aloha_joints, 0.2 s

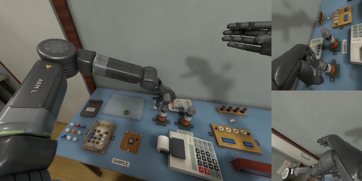R joints 66 42 -18 106 -79 58 -103, 461 -114 507, -20 98 -3, 98 20 -1, 96, tips 15 -12 123, 21 106 124, 4 106 125, -13 107 122, -28 104 102. L joints 112 30 -116 104 81 -39 36, 497 24 147, 0 0 -100, -70 71 0, 22, tips 17 -21 107, 17 -72 107, 6 -43 74, -10 -40 66, -22 -39 60. Torso joints 271. Camera 103 30 570, 70 28 -65, 36 -93 -2
[1.958, 0.516, -2.017, 1.808, 1.413, -0.674, 0.629, 0.22, 0.017, -0.021, 0.107, 0.017, -0.072, 0.107, 0.006, -0.043, 0.074, -0.010, -0.040, 0.066, -0.022, -0.039, 0.060, 1.161, 0.737, -0.321, 1.857, -1.374, 1.017, -1.804, 1.00, 0.015, -0.012, 0.123, 0.021, 0.106, 0.124, 0.004, 0.106, 0.125, -0.013, 0.107, 0.122, -0.028, 0.104, 0.102, 0.271]

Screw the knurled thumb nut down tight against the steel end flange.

[1.932, 0.487, -1.957, 1.875, 1.157, -0.900, 1.133, 0.22, 0.017, -0.021, 0.107, 0.017, -0.073, 0.108, 0.006, -0.043, 0.074, -0.010, -0.040, 0.066, -0.021, -0.039, 0.060, 1.167, 0.737, -0.322, 1.855, -1.374, 1.020, -1.800, 1.00, 0.015, -0.012, 0.123, 0.021, 0.106, 0.124, 0.004, 0.106, 0.125, -0.013, 0.107, 0.122, -0.028, 0.104, 0.102, 0.269]
